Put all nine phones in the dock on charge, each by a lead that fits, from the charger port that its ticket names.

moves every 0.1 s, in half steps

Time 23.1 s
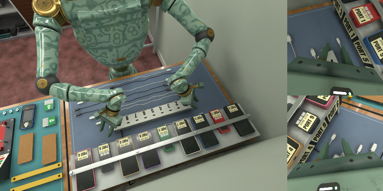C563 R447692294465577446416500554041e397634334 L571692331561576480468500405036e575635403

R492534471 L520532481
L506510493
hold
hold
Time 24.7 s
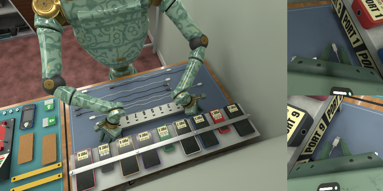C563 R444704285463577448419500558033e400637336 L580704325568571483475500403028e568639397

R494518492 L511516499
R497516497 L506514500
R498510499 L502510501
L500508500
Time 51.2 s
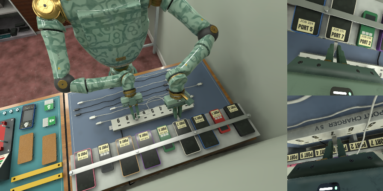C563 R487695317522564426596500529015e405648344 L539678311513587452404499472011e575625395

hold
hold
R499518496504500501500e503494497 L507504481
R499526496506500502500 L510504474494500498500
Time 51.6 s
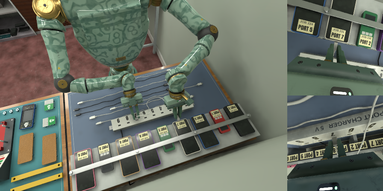C563 R488696317522564427596499529015e405648344 L539678310513586451404499472011e575625394

R501524496 L510504474
hold
hold
R501510498504500501500 L505502491498498499500
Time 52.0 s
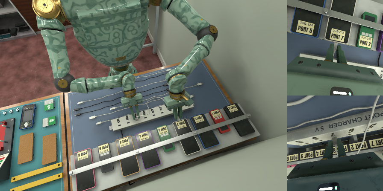C563 R488696317522564426596500528015e406648344 L539678310514586451404499472011e575625394

R498498499502500501500 L501500502500498500500
R498496499 L501500504502500501500
hold
R498496499498500499500
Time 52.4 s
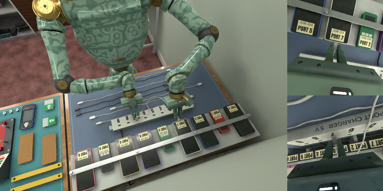C563 R487696317522565427596499529015e405648344 L539678310513586451404499472011e575625394

hold
hold
R498496499498500501514 L501500502500500500514
hold
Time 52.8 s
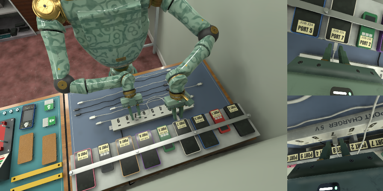C563 R487696317522564427596500529029e405648344 L539679310513586451404499472025e575625395

hold
hold
R500496506 L499496504
R493472531502500501500 L496478513500498500500
R484444556503498503500e487512509 L493460523501496498500
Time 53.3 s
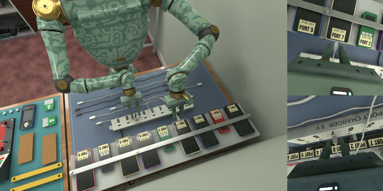C563 R487693320522565427596500529029e404649345 L539677311513586452404499471025e576624395

R479432559504494507500e488508505 L491462524499490498500
R479432546506490514500e495504505 L488472521497484497500
R476440524509488519500e494498498 L488482519499482498500
R471448506512486522500e488490490 L486484521499482498500
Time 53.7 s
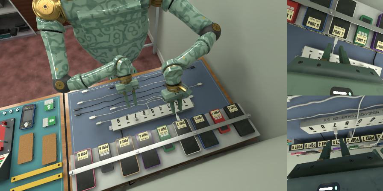C563 R482679329521570432593507536029e402650345 L537670316520586452408500462025e577622395

R462458489514484525500e478478481 L483488522499482496500
R454468472514482525500e467466472 L484490520497480495500
R446480457516482525500e455458468 L481496522497478495500
R440486447515482527500 L481500522499478496500
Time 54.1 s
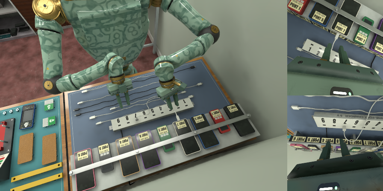C563 R472672324516580442585519549029e394643340 L533668321530584454415502448025e574623391

R437488443515482527500 L481500524499480498500
R435490442515482527500 L479500523497480497500
R435490442516482525500 L479502523497478495500
R441490446514484523500 L481502522497480495500
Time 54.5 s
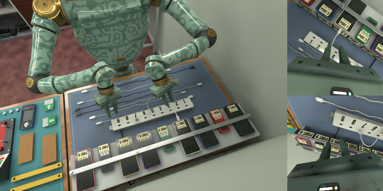C563 R458670311506588453572529564029e384633336 L529669326539582458424503435025e570623386

R462494466508490515500 L488500513499488498500
L496500505
hold
hold
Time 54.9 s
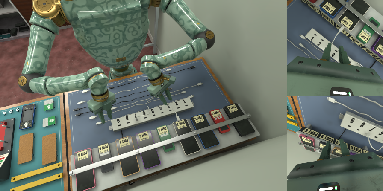C563 R454669307502590457567531568029e381631335 L527669328542581460428503431025e568623385

hold
hold
B498500505
B491501519
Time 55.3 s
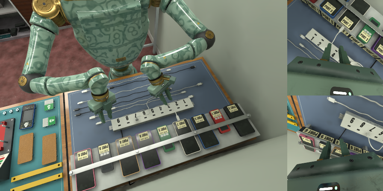C563 R454669307502590457566531568029e381631335 L527669328542582460428504431025e568623385

B483503537
B478503549
B477503551
B480503544
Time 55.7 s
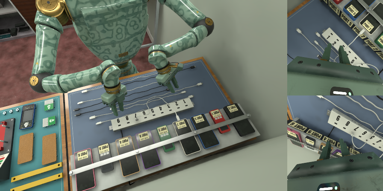C563 R470669317508590457557531576029e393631335 L539669348547582466438503422025e572623409

B487502528
hold
hold
hold
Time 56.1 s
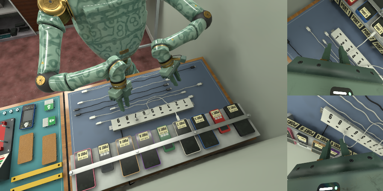C563 R475669321510590458553531579029e398631335 L543669355549582469442503419025e572623419

hold
hold
hold
hold
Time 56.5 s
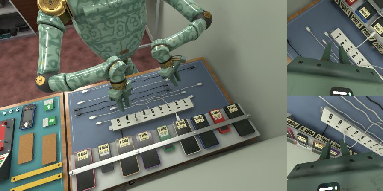C563 R475669321510590458553531579029e398631335 L543669355549582469442503419025e572623418

R484508501504494511500 L510510498499494497507
R468514502508486520500 L519520498499486497500
R465516503508482524500 L520520496499482497500
R470514501509482527500 L515516496497478496500
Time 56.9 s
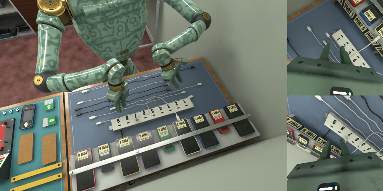C563 R469672321503592462542533584029e396630335 L546672354552581473449504414032e571624418

R475512501510482530500 L514514498497478496500
R477510502510482530500 L516514499498478495500
R476510504511482528500 L516516499498478495500
R474512503511482528500 L513514497498478495500
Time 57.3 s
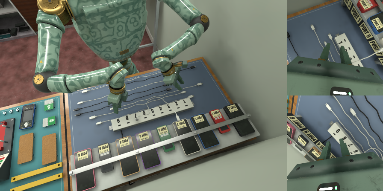C563 R464674321487594468522534591029e399627333 L549676354559578481465504407032e569625415

R474512503510480530500 L513514497498478495500
R475512501510480530500 L513514497497478496500
R477512502511482528500 L513514500497478496500
R476510504509482527500 L512514499497478496500
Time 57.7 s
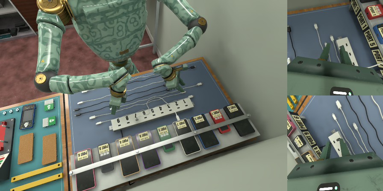C563 R458677321471592472501529596029e402624332 L552679353564576491481504402032e565626412

R474510503508480529500e518476491 L512514499498478495500
R475510501510480530500e521468488 L512514499500478496500
R477510502511482528500e524472492 L512516499499478497500
R477512502511482528500e525476495 L510516498497478496500
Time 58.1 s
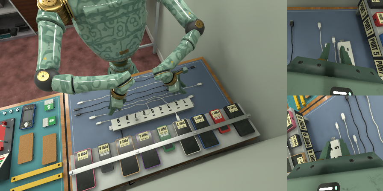C563 R453680321458586473483522596029e406619330 L555682353567574500497503400032e562627408

R478512500510482530500e527478496 L509516500498480495500
R478514500509482527500e529482496 L509518500498480495500
R477518497508482524500e523490498 L510522498497480496500
R478524495507484521500 L509524500497482496500
